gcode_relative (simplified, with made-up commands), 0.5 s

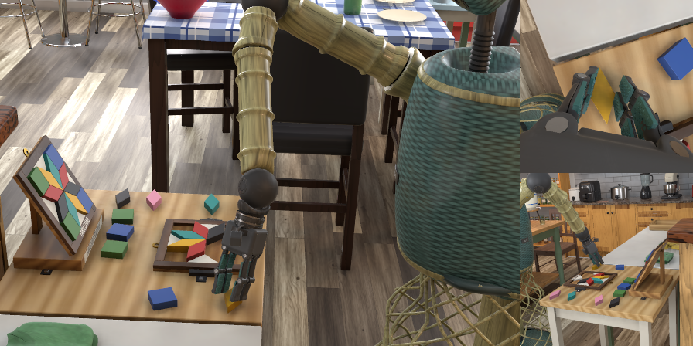R 564 237 38, 21 33 -92, 85 -53 0, 37. Camera 441 1729 1021, 4 -90 -42, -100 -6 3

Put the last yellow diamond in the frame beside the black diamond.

G91 G1 X2.0 Y-8.1 Z29.9 A0.1 B0.0 C-2.5 S26.9
